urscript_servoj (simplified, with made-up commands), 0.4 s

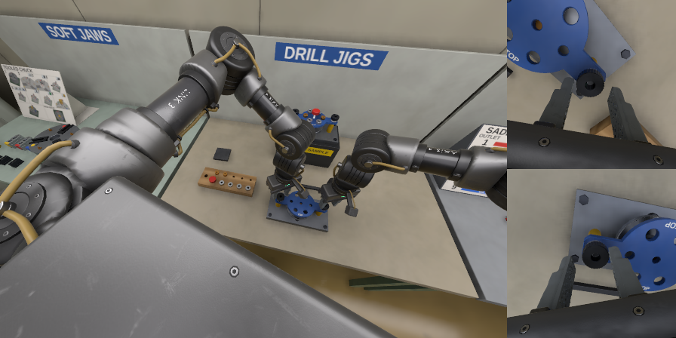R joints 89 11 -110 98 -71 -4 138, 480 -87 122, 0 0 -100, -63 78 0, 40. L joints 98 7 -125 110 -55 -3 -122, 436 87 120, 0 0 -100, -75 66 0, 41. Torso joints 820. Base. Head 28 54. Camera 116 34 707, 52 28 -81, 47 -88 0
right: servoj([1.5511, 0.1887, -1.9139, 1.7128, -1.2342, -0.0658, 2.4085])
right: rq_move(162)
left: servoj([1.7114, 0.1142, -2.1896, 1.9140, -0.9523, -0.0603, -2.1245])
left: rq_move(161)
set_torso([0.820])
set_base([0.000, 0.000, 0.0000])
set_head([0.4884, 0.9419])

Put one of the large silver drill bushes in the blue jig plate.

right: servoj([1.6625, 0.3952, -1.9390, 1.9395, -1.2369, -0.0422, 2.3616])
left: servoj([1.7174, 0.3206, -2.1886, 2.0044, -0.9862, -0.1027, -2.0823])
left: rq_move(177)
set_torso([0.822])
set_base([0.000, 0.000, -0.0001])
